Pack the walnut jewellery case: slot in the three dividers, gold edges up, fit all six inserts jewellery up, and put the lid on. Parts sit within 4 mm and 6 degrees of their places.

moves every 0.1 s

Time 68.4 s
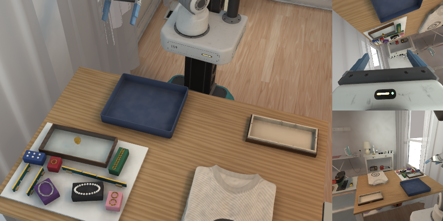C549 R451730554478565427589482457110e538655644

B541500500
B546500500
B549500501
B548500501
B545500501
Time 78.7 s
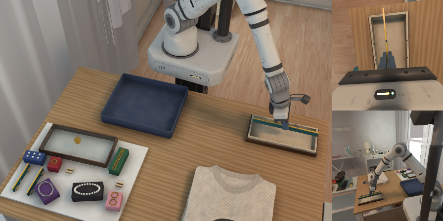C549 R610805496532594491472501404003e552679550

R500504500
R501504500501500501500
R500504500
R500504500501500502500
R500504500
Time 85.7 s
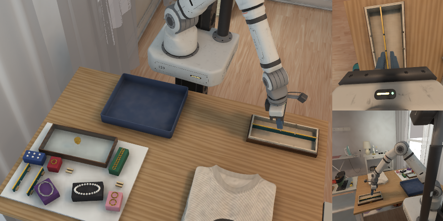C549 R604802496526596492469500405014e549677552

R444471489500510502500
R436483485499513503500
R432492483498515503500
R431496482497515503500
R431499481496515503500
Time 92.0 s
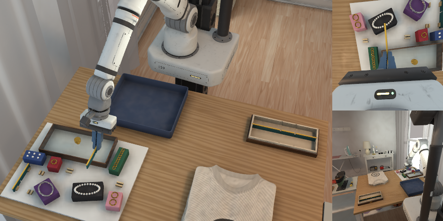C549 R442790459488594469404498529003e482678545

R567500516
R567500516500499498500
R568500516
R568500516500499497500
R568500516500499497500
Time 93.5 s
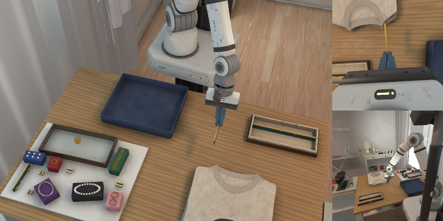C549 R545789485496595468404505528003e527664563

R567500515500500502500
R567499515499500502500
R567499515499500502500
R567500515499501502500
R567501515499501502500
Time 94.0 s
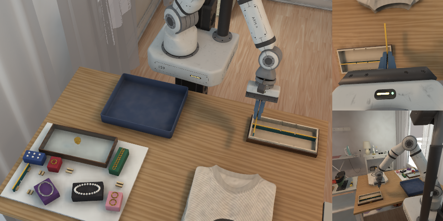C549 R580789494491594467404501528003e544668564

R565504514499500502500
R553519512
R538535508
R520538504
R508529502
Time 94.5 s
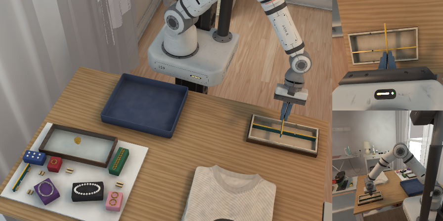C549 R607801501488593466404499529003e562678561

R501515500
hold
hold
hold
R500500500
R500502501
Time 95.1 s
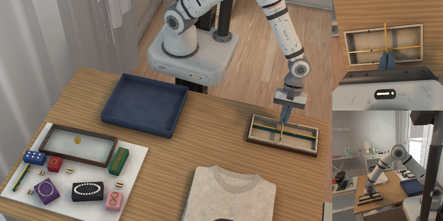C549 R607805501489593466404499529003e564680560

R499505501
R499505501499500501500
R500504500497500501500
R501503501496500501500
R500503501497500501500
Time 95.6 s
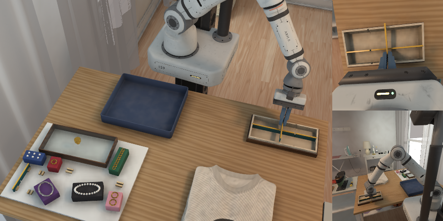C549 R607807501488592463404499529003e565682560

R500502501
R500501501
R500500501502500499500
R500500500504500499500
R500501500506500498500
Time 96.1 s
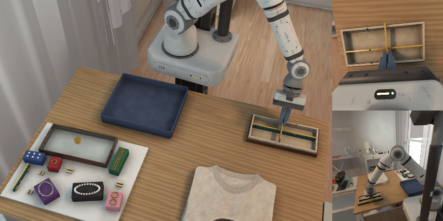C549 R607808502488593465404499529003e565682560

R500502500506500498500
R499503500505500498500
R500504500503500499500
R500505500
R500506500
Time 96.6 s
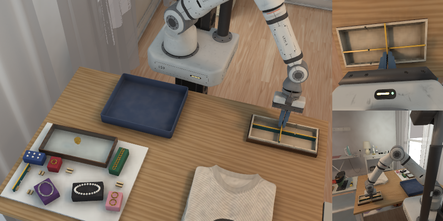C549 R607810502490595471404499529003e565683557

R500506500
R500505500
R500505500
R500505500
hold
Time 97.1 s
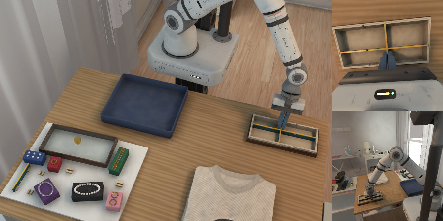C549 R607813502491595471404499528003e566684556

R500502500
hold
hold
R500500500
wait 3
R500500500500500500511
hold
hold
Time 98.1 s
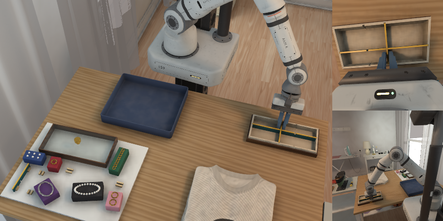C549 R607813502490595471404499529012e566684556

hold
R500498500
R501488504
R501475508
R493459510
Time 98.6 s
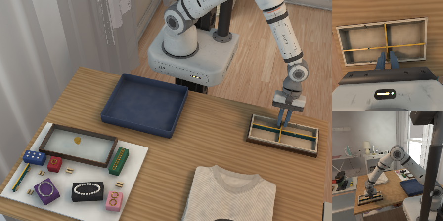C549 R608808503491595471404499529014e564681559

R481452509500500500524
R461458503500500499500
R444471496500499499500
R435485490500499498500
R433492487500500497500
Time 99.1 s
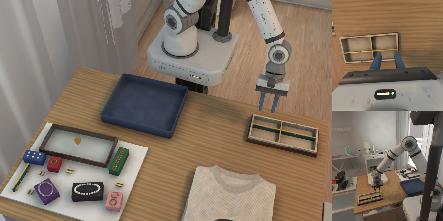C549 R590790503493595471404501527035e544666567

R433497486500500497500
R433499485499500497500
R433500485499500497500
R433500486500500498500
R433500485
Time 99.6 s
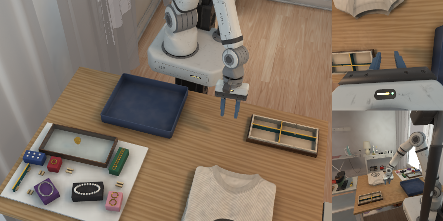C549 R551788495500595470404508527038e526661568

R433500485500500500500
R432500484
R431500484499500501500
R431500484499500503500
R431500484499500504500
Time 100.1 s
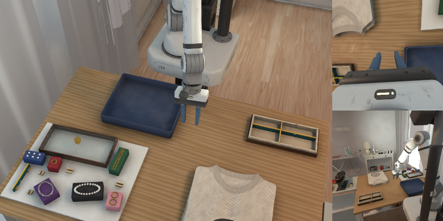C549 R515789486499595469404508527038e513661565

R431500484500501504500
R430500484500501505500
R430500483500501505500
R431499483500501505500
R431500483500501504500
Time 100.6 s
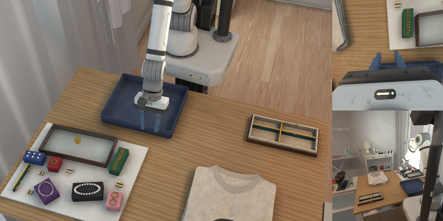C549 R483789478493595469404502528038e500665559

R431500484499501504500
R430500484499501504500
R431499483499500503500
R431499483499500503500
R431499483498500502500
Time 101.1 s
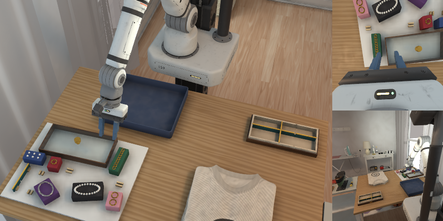C549 R447788469488594468404498528038e484672552

R432500484498500501500
R432500484498500500500
R432501483498500500500
R432502483498500500500
R433506484497500500500
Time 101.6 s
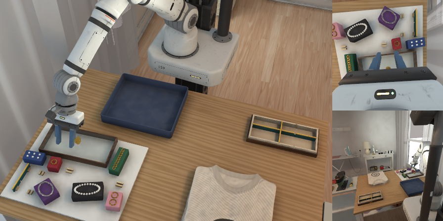C549 R407789460488593464404498528038e465687545

R434509484
R438512485498500500500
R444515486
R459515490
R474512494
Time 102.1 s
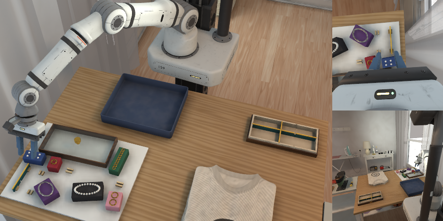C549 R377796452489592462404500528038e446712538

R488506497
hold
R500500499499500500500
hold
hold
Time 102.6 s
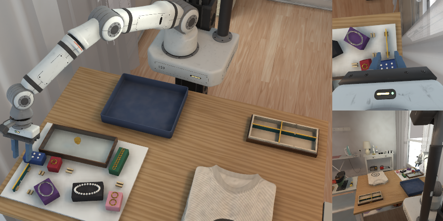C549 R374797451489591461404500528038e444716538

R499508495500501500480
R498516490
R497527486500500500500
R497529486
R497526488
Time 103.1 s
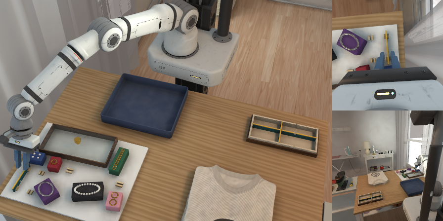C549 R373805447489591461404500529018e443727534

R497519491
R498510496
R499504499500500500482
hold
hold
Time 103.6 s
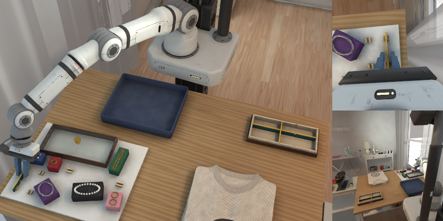C549 R372813444489591461404500528018e442735532

hold
hold
hold
hold
hold
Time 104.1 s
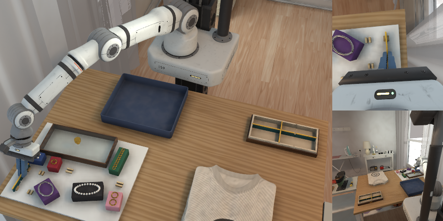C549 R372813444489591461404500528003e442735532

R500498500
R500487500
R502473500
R510459502501497501500
R521453504503493503500
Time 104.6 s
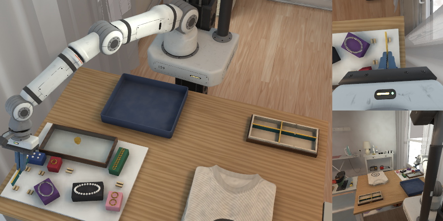C549 R375800444489592461403499526003e443728533

R540464507506487505500
R556482509508481506500
R564496511510478506500
R565499511509478506500
R566501511509477505500
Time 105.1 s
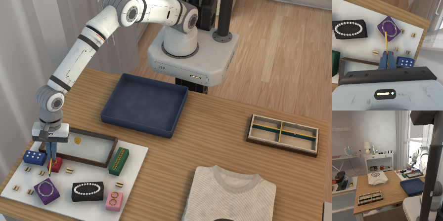C549 R404793450490595471401486490003e459700536

R566501511508477505500
R565501511507477505500
R565500510506477505500
R565500510506477505500
R565500510505477504500
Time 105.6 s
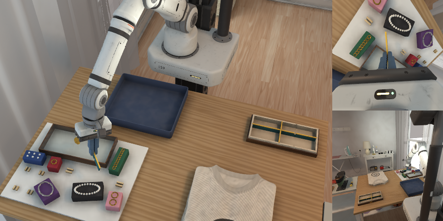C549 R439793456491597478416480449003e477685539

R565500510504477503500
R565500510504476503500
R566500509503476503500
R566500509503477502500
R565500509502477502500
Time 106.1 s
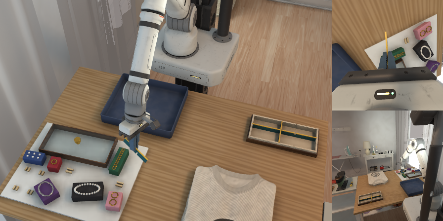C549 R473793461494598480447480418003e493676543

R565500509502476501500
R566500510503476501500
R565500510503476501500
R565500510504476500500
R565500510505476499500
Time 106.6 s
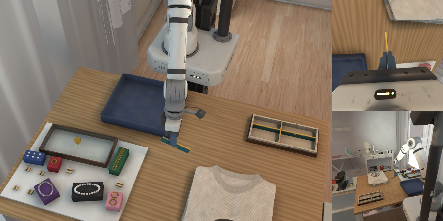C549 R504793466499599483483483403003e508672546

R566500510505476499500
R566500510506476499500
R565499511508476499500
R565499511509476498500
R565500511509477497500
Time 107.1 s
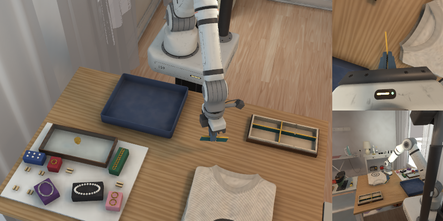C549 R542793473506600498531497405003e522673545

R565500512510477496500
R564500512511476495500
R564500512511476495500
R564499512511476494500
R565499512511477493500
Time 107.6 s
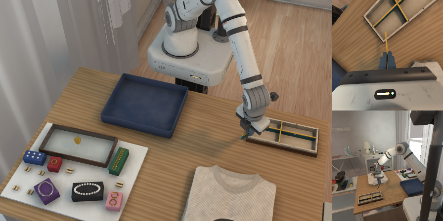C549 R576793480510597521569509428003e537681539

R564499511511477492500
R564499511510477491500
R564499511509478490500
R563501511507479490500
R554514509505482491500
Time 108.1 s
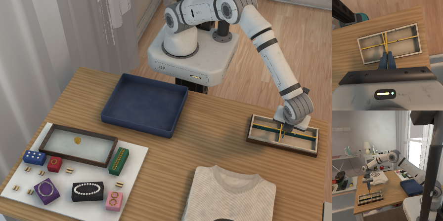C549 R609793487512591540593505462003e554696533

R541526507504487492500
R523529503502493495500
R509524500501497497500
R502514500
hold
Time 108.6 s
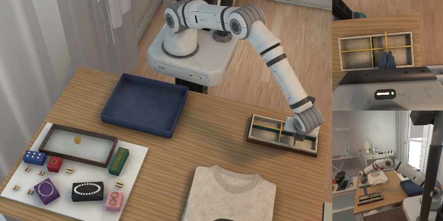C549 R618805488513588545596500472003e562708529

hold
hold
hold
R501501501
R502502503499500499500
R501503503
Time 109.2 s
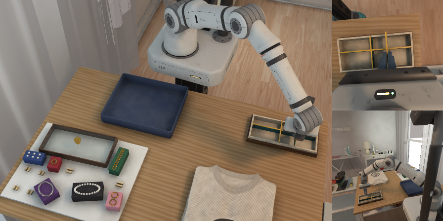C549 R618806489514589544596499472003e562707530

R500502501500500499500
R500503500503500499500
R500503499504500499500
R500503499504500499500
R500501499503500499500
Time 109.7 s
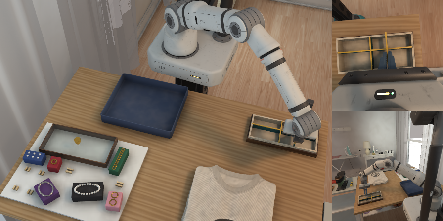C549 R618807489515586548596499472003e562710528

R500501498
R499501498500500500500
R499502499497500501500
R499503499495500502500
R499503499493500502500
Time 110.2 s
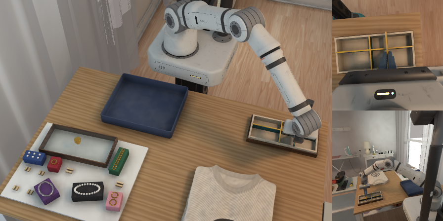C549 R618808489514588545596499472003e562710528

R500503499493500502500
R500504499495500502500
R500505500497500501500
R500506500
R500505500
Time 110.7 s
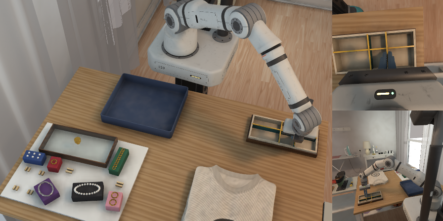C549 R618810489513591539596499472003e563707530

R500505500
R500505500
R500505500
R500505500
hold
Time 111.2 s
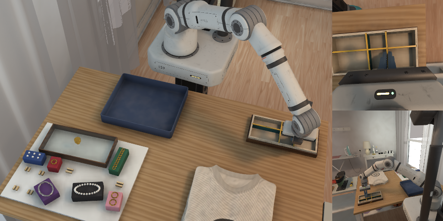C549 R618813489513591540596499472003e563709530

hold
R500501500500500500511
hold
hold
hold
R500498499
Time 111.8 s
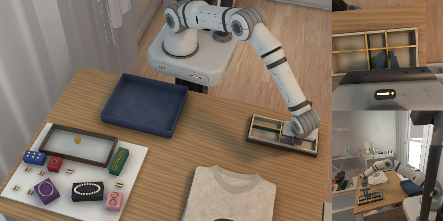C549 R618813489513591540596499472014e563709529

R499488495
R495476490
R488463484499502501500
R480457481498505502540
R463463482496512505540
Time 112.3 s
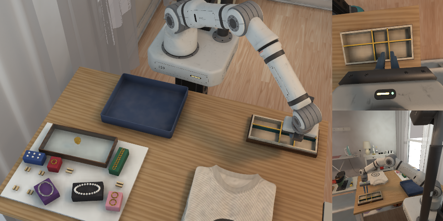C549 R614799482513592538595499469017e559704530

R447476487493518507540
R438487491491521508540
R436493493490522507540
R436497494488523506540
R436499495487524505536
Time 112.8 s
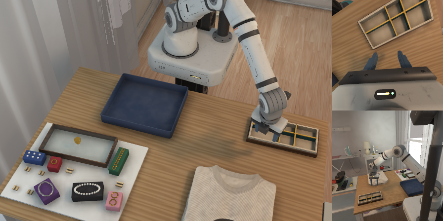C549 R583792476512598517577502436062e541684538

R437500496487524504500
R437500495488525504500
R436500495488525503500
R436500495489524502500
R436500496490524501500
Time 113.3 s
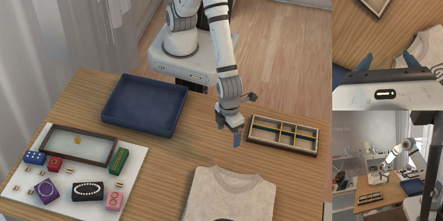C549 R549792474509599490541488410089e525672548

R436500496491524500500
R435500497492524500500
R434499497493524500500
R434500497495524499500
R434500497496524499500
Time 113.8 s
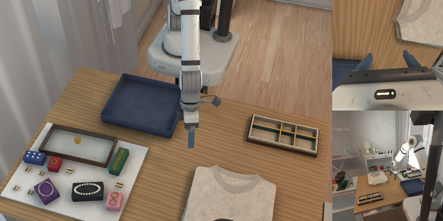C549 R515792471502597475499475403089e512668552

R434500497498524499500
R434500498499524498500
R434500499500524497500
R434500499501524497500
R435500499501524497500
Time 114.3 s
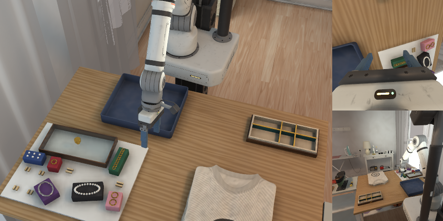C549 R480792470495596474457474414089e498669551

R434500499501524497500
R434499499501524496500
R435499499500524496500
R435500499499524496500
R435500499498524495500
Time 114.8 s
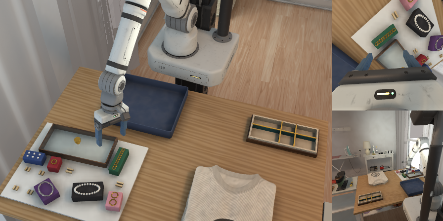C549 R446792469492597477422480441089e483675548

R435500499497524494500
R436499498496523494500
R437500498495523494500
R436501498494523494500
R436503498493523494500
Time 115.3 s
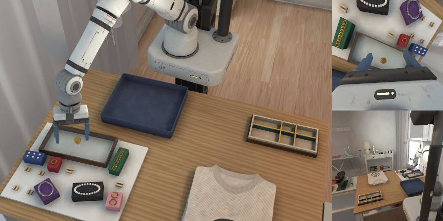C549 R415792468493596474404487476089e465685546

R436504497492522493500
R441506497493521494500
R447508498493519495500
R461509498495514496500
R474508499496509497500
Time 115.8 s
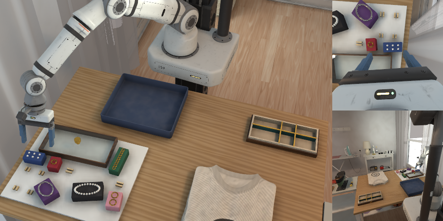C549 R385795466493593465401498514089e449700545

R487504499
hold
hold
hold
R499512495500501500494
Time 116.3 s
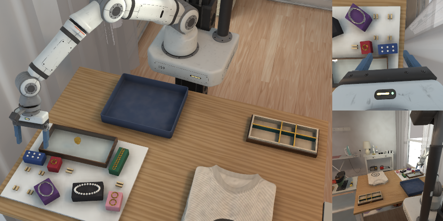C549 R380797466493593463402500519089e447703545

R498523491
R497529489
R498524491
R499514494
R500506497500500501484
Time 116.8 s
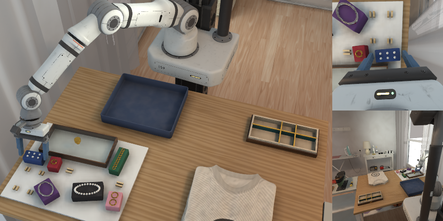C549 R379809461493593464402500520079e444712541

hold
hold
hold
R500497500
R500486500500500500494
R502472501
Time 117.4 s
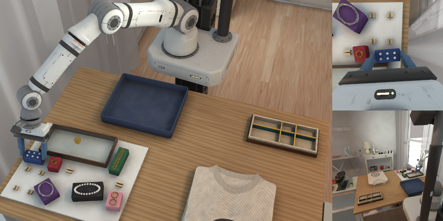C549 R379807461492593464402500520072e445711541

R508456502
R517448503
R536457505500501500500
R553474507
R564489508501501500500
